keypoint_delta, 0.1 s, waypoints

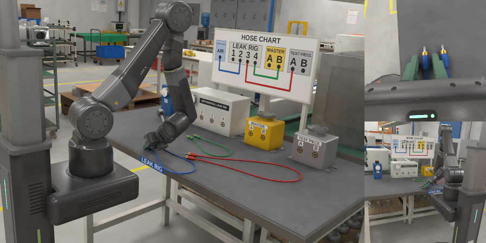R -108 532 1425, -46 62 64, 81 1 58, 27. Base. Camera 549, 1 28 96, 100 -5 0

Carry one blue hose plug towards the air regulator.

R501500500522500515479500484
